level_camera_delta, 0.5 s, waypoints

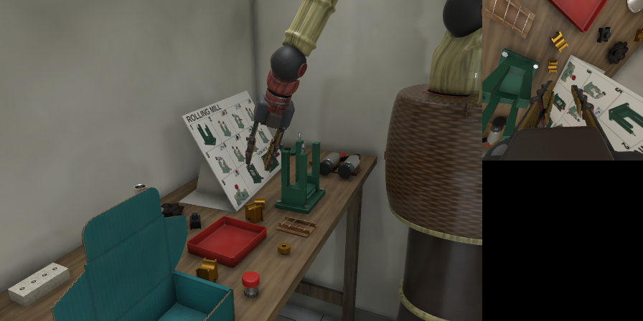R 32 346 998, -27 92 27, -96 -26 -7, 40. Camera 490, -2 33 94, 100 5 0

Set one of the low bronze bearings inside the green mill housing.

R502582496487509470500
